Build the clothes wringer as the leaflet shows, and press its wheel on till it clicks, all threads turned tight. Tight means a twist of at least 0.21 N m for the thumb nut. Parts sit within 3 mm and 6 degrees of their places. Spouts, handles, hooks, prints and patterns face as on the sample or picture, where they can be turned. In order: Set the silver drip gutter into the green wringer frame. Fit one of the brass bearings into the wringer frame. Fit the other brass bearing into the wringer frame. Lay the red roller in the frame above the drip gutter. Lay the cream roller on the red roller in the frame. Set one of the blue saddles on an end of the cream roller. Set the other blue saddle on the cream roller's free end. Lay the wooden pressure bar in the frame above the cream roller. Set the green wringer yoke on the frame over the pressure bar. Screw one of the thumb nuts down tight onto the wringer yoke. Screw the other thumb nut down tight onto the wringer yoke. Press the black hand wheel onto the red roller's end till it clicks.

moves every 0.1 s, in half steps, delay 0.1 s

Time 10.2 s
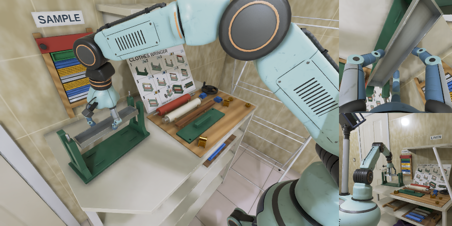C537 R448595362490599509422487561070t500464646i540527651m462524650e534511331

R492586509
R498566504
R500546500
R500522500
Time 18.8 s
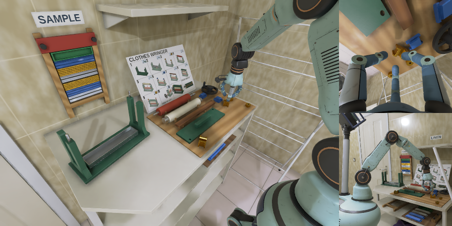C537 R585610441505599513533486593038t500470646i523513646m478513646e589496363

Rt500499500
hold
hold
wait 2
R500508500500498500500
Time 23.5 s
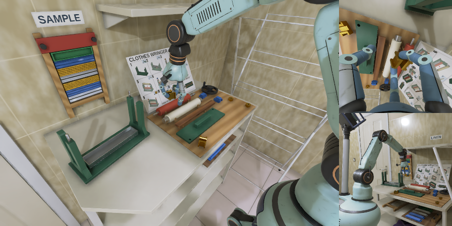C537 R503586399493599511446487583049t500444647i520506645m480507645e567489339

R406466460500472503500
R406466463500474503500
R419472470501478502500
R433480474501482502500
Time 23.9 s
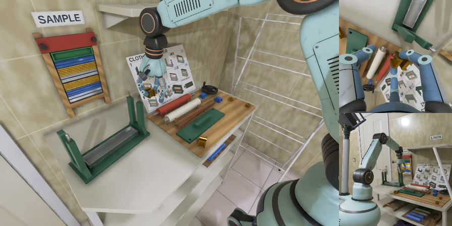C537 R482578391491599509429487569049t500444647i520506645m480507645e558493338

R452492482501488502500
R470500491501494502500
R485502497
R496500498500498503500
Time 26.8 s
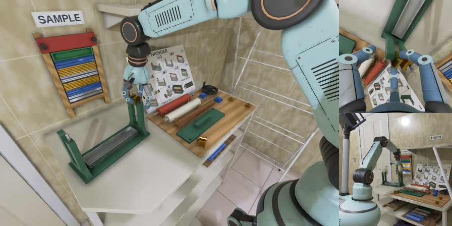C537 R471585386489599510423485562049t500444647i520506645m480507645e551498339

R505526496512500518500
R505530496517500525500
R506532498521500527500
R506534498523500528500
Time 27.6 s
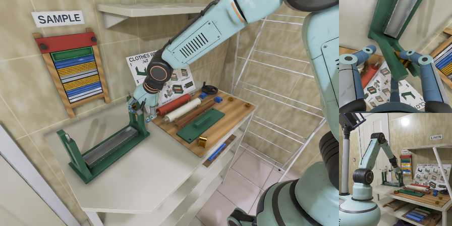C537 R472598386460586533433448553050t500444647i520507645m480508645e559491334

R501516502511500514500
R502518499509500511500
R500518500506500508500
R500514500506500508500
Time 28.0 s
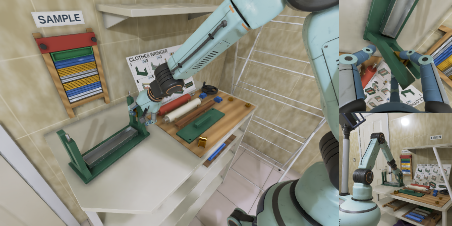C537 R472601385452579538438439550050t500444647i520507645m480508645e558491334

R499520498503500507500
R497532500502500506500
R497538500
R499530498
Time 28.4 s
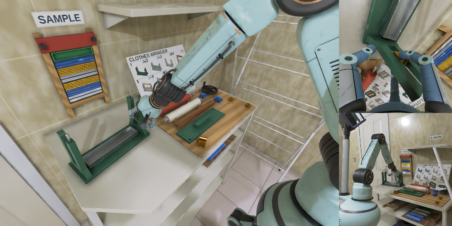C537 R472607385449577539440436548050t500444647i520507645m480508645e556493335

R499524498
R499522498500498500500
R500518500
R500508500
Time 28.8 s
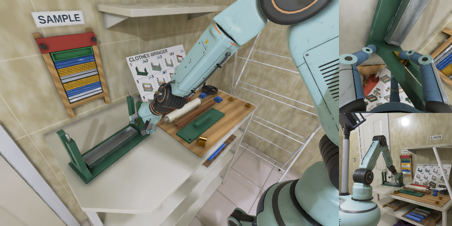C537 R472613385449576539440435548050t500444647i520507645m480507645e552496337

hold
hold
Ri489498496m510498496
Ri498500500m502500500
Rt500498500i501501500m499501500
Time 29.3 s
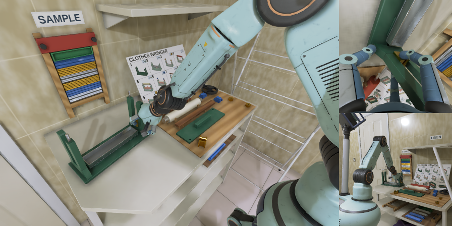C537 R472614385449576539440436548050t500444647i520507645m480507645e552497337

Rt500496500i503502500m497502500
Rt500492500i509507500m491507500
Rt500487500i529521500m471520500
Rt500493500i525518501m475518501
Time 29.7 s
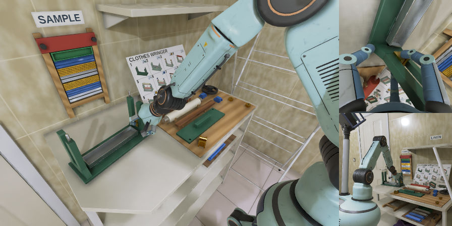C537 R472614385449576539440435548059t500440647i524509646m476510646e552497337

Rt500500499i517513500m484512500
Rt500506500i505505500
Rt500508500
Rt500509500
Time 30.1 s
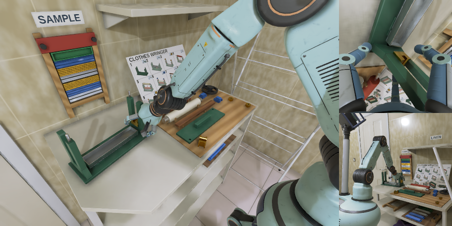C537 R472614385449576539440435548100t500435647i548527647m452527647e552497337

hold
R503496497
R509486492
R518474488500502500500
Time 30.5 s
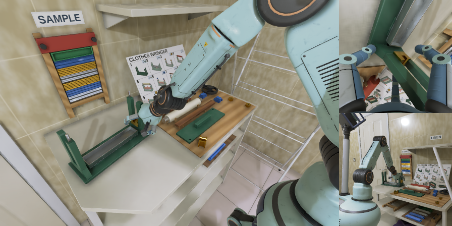C537 R472614385449576539440435548095t500444647i548528647m452527646e552496337

R528462480
R535458477498506501500
R544460472497518503500
R554466472496530501500
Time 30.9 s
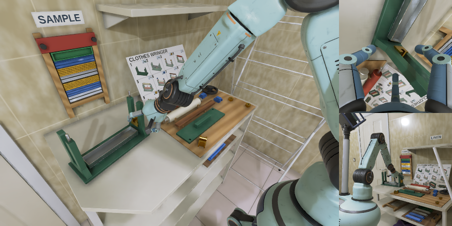C537 R478606381449576540442435549095t500444647i548528647m452527646e559490333

R564478472493542501500
R577490471489550499500
R584500474488552497500
R590508474485552494500
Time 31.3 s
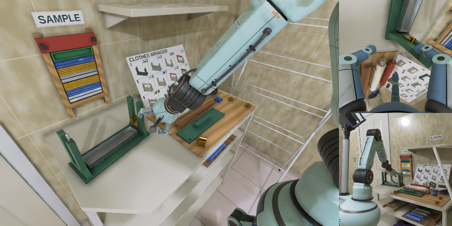C537 R491601375461578549460437567095t500444647i548528647m452527646e567484326

R595514475481552492500
R594516476475552492500
R593518479473552491500
R590518481470548491500
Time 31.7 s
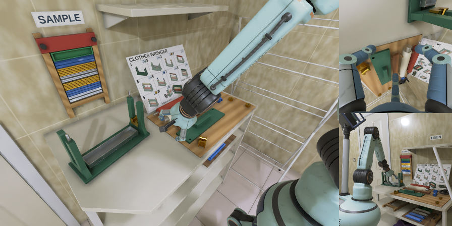C537 R512603369484586549487449585095t500444647i548528647m452527646e574480322

R582516483467546493500
R570512488466542496500
R558512489468536498500
R542514492472528500500
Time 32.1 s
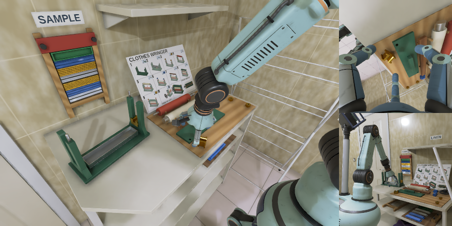C537 R530606365501595530516470594095t500444647i548528647m452527646e579479323

R525516496480518501500
R513516497487512500500
R504510499
hold
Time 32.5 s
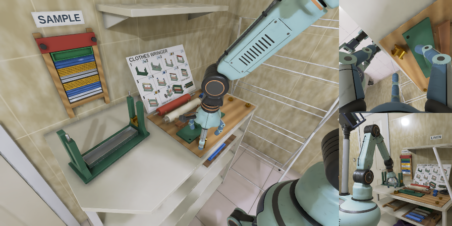C537 R537609363504599514531485594095t500444647i548528647m452527646e580479325

hold
Rt500502500i497499500m504498500
Rt500510500i492495500m505498500
Ri496498500m505498500
Rt500502500i496498500m505497500
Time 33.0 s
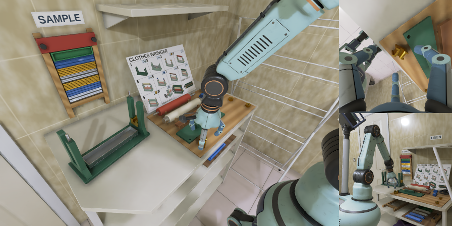C537 R537610363505599514531485594089t500448647i545526647m455526646e579479325

Rt500501500i498499500m503498500
Rt500510498i486491497m514492498
Rt500503500i496497500m504497500
Rt500499500i501501500m499501500
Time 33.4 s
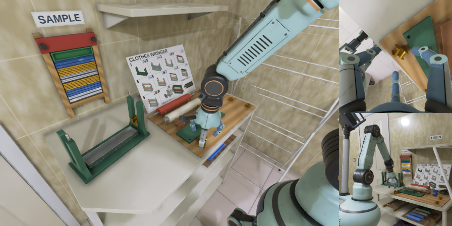C537 R537610363505599514531485594074t500455646i539523646m461522646e579479325

Ri505503501
hold
R502502499498500501500
R503512500
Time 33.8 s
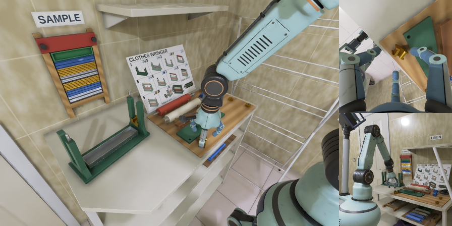C537 R537610363505599514531485594075t500454646i539523647m461523646e579479325

R503528500500498500500
R502542499
R500546500498498501500
R500542500
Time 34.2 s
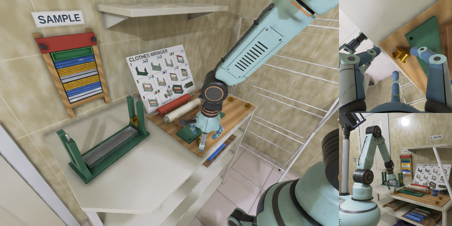C537 R537615363504599513530486594075t500454646i539523647m461523646e576481328

R500532500
R500518500
R500506500
hold
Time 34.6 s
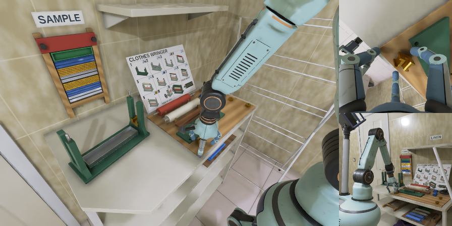C537 R537622363504599513530487595075t500454646i539523647m461523646e571484332

hold
Rt500492500i495497500m505497500
Rt500490500i491495502m508495503
Ri487493500m512493500
Ri485492498m514492498
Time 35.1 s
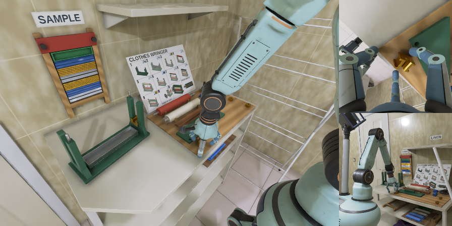C537 R537622363504599513530487594074t500447647i536521647m464521647e571484332

Ri485491496m515491496
Ri486492496m514492497
Ri487492496m512493497
Ri486493495m513493496
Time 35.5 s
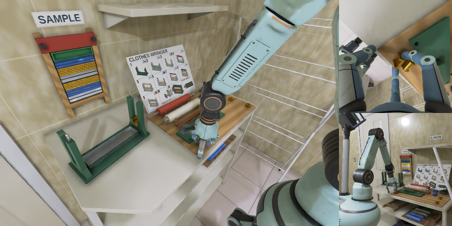C537 R537622363504599513530487594053t500444646i521511645m479512645e571484332

Ri486495495m514495495
Ri487498496m513497496
hold
hold
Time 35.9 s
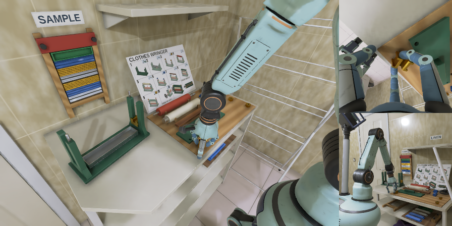C537 R537622363504599513530487594050t500444646i520507645m479508646e571484332

R500486500
R500470500
R490456498
R475444494
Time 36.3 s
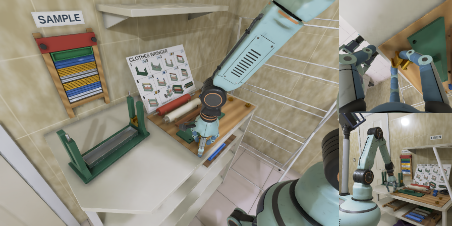C537 R537618363504599513530487595050t500444646i520507646m479508646e573483330

R450440492500496500500
R429442488500490500500
R416448485500480500500
R412452486497472500500
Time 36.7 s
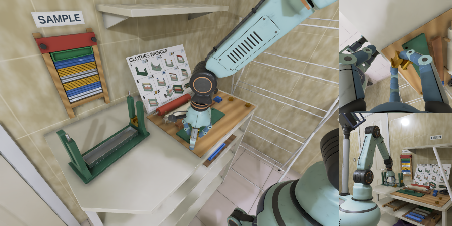C537 R525606361503599513525487596050t500444646i520507646m479508646e577480325

R409454486497464500500
R408456484498456501500
R407456483498450501500
R411458484498448501500
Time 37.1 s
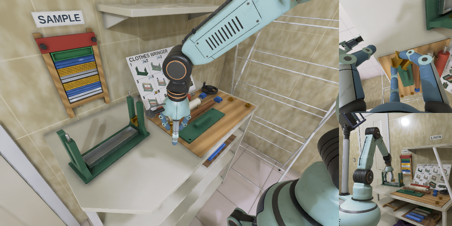C537 R505596358500599512496488599050t500444646i520507646m479508646e572482324

R408458484500444503500
R408458484500444503500
R408460484501446502500
R408460484501450502500
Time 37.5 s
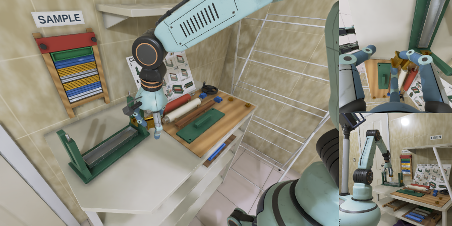C537 R485587355494599511456488589050t500444646i520507646m479508646e564485325

R408460481503454503500
R407458483503460503500
R409458483501468502500
R409460483501476502500
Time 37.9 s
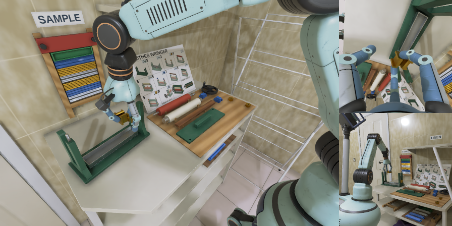C537 R464578351490599509430487570050t500444646i520507646m479508646e553491325

R415462484501486502500
R426464485
R444472488
R464480493
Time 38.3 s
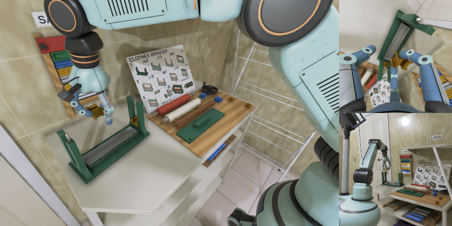C537 R447571348490599509424486564050t500444646i520507646m479508646e540502324

R482488497
hold
hold
R500500500501498502500
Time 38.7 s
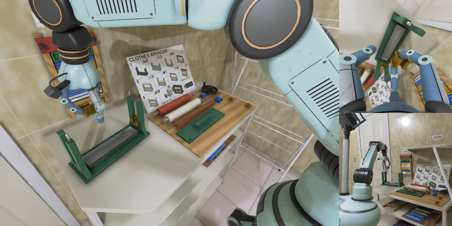C537 R443569347489599509424486564050t500444646i520507646m479508646e536506324

hold
hold
hold
B500504500
B500512500
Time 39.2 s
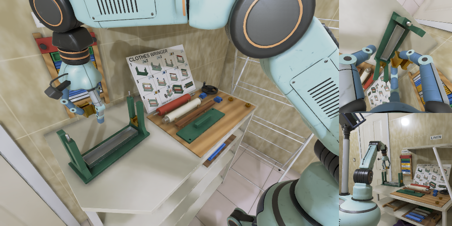C537 R443569347489599509424485563050t500444646i520507646m479508646e536506323

B499521500
B499527500
B500529500
B500529500
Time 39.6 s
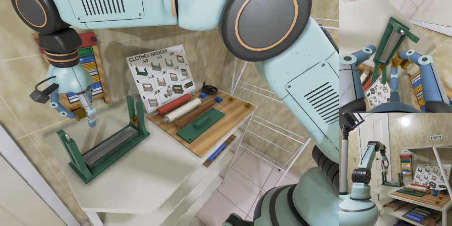C537 R438569341489599509424485563050t500444646i520507646m479508646e530506318

B500526499
B500520499
B500511500
hold
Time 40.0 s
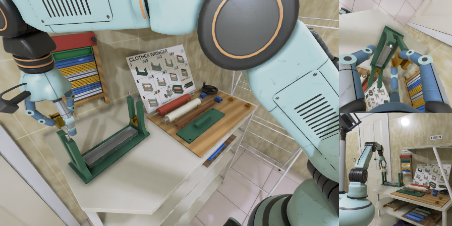C537 R429569334489599510424485563050t500444646i520507646m479508646e522506311

hold
hold
hold
hold
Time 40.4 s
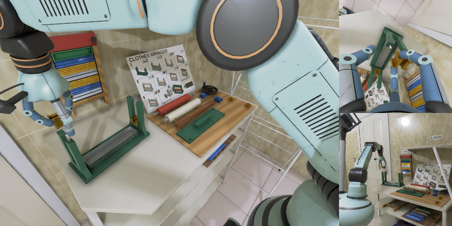C537 R429569334489599509424485563050t500444646i520507646m479508646e522506310

hold
R501498502
hold
hold
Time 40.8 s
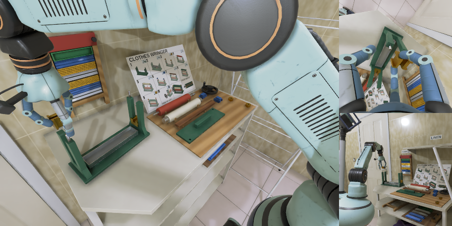C537 R429569334489599509424485563050t500444646i520507646m479508646e522506310

hold
R500502500
R500508500
R500510500
R500510500
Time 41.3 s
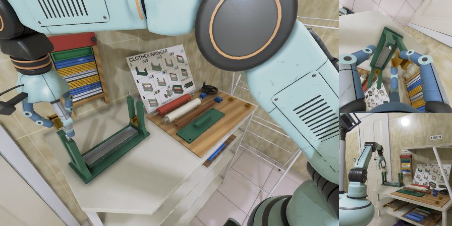C537 R429570334489599509424485563050t500444646i520507646m479508646e521506310

R499510498
R500510497
R502510499
R500508500
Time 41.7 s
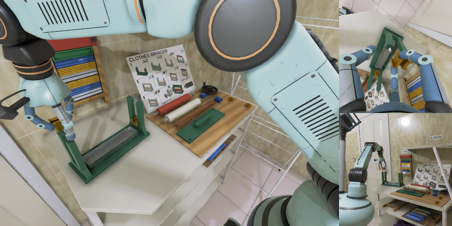C537 R429572333489599509424485563050t500444646i520507646m479508646e521506310

R500508500
R499510498
R499510498
R500510500
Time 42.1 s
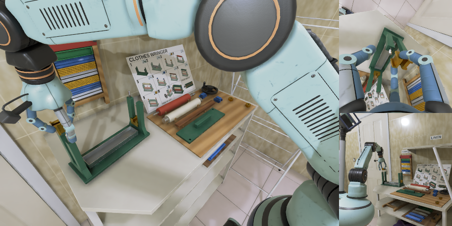C537 R429575333489599509424485563050t500444646i520507646m479508646e521506310

R500510500
R500510500
R500510500
R500510500
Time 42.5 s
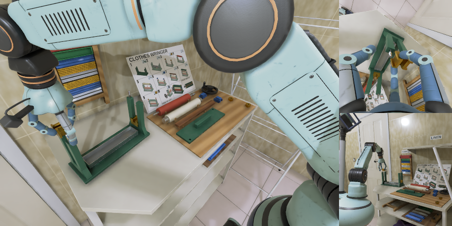C537 R429577333489599509424485563050t500444646i520507646m479508646e521507310

R502510499
R500510497
R499508498
R500508500
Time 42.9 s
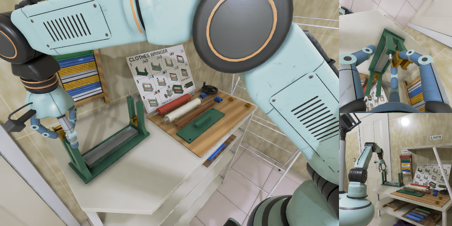C537 R429580333489599509424485563050t500444646i520507646m479508646e521507310

R501510502
R500510500
R500510500
R500508500
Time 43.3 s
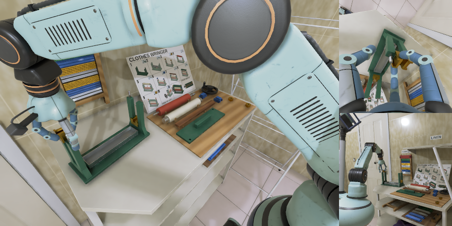C537 R429582333489599509424485563050t500444646i520507646m479508646e520507310

R500504500
hold
hold
R503510497501500502500
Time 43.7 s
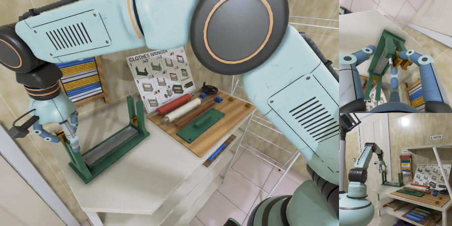C537 R429583333489599509424485563050t500444646i520507646m479508646e520508310

R507522497504500505500
R507526497509500511500
R505526496514500517500
R503528497519500523500
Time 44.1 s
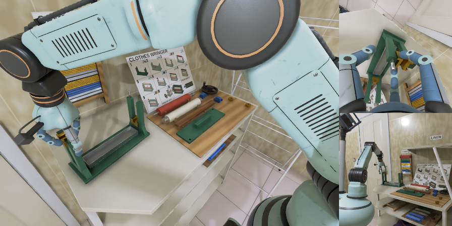C537 R430587333485598513425480563050t500444646i520507646m479508646e522505310

R504532499521502527500
R504534499523502528500
R504534499523500528500
R504534499523500528500
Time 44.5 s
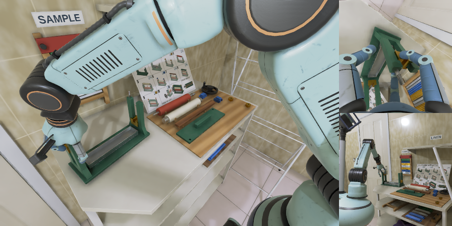C537 R430594333468591527431458558050t500444646i520507646m479508646e528499307

R503532497520500528500
R500532497515500522500
R500534497511500517500
R500538497
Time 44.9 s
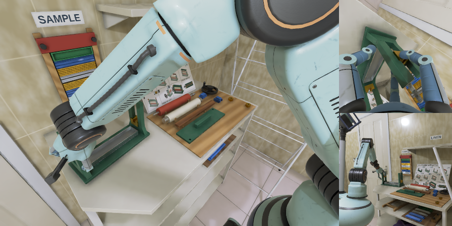C537 R430601332452579538440438551050t500444646i521507646m480508646e529497305

R500542497
R500536500
R501528502
R502522499
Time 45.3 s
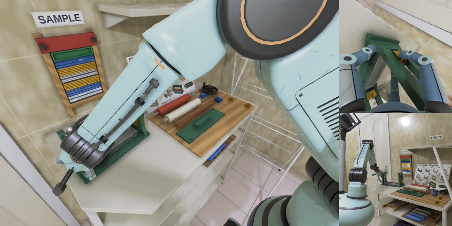C537 R430610332449576540442435550050t500444646i520507646m479508646e525501305

R502518499
R500510500500498500500
hold
hold
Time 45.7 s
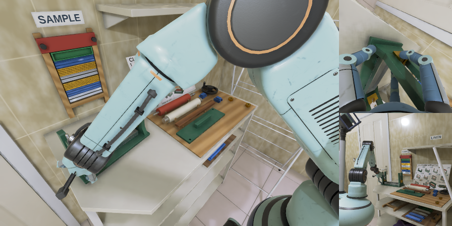C537 R430613332449576540442435549050t500444646i520507646m480508646e523503305

hold
R500502500i493499498m506499498
Ri500500501m501500500
Rt500498500i502501500m498501500
Rt500495500i503502500m497502500
Rt500490500i513510499m486509500
Rt500487500i528520500m472519500
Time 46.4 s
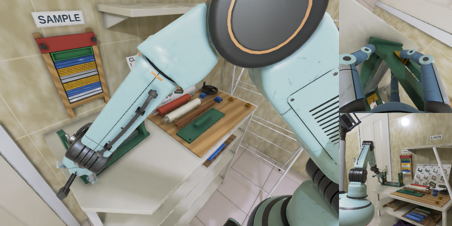C537 R430614332449576540442435549057t500441646i524509646m477510646e523503305

Rt500493500i524517500m476516500
Rt500501500i515511500m486511500
Rt500507500i505504499
Rt500509500i501502500m499502500
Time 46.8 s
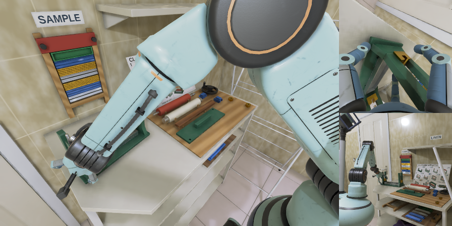C537 R430614332449576540442435549101t500433647i548527647m452527647e523503305

Rt500509500
hold
R506492495
R514478489
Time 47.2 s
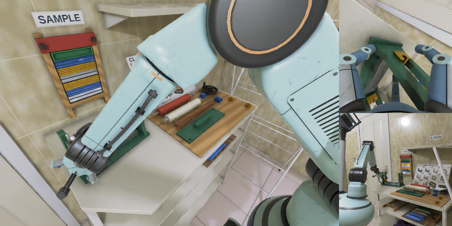C537 R430614331449576540442435549096t500443647i549528647m452528647e523503305

R526462482500502500500
R543446473498504501500
R554440477494508502500
R564444490487516503500
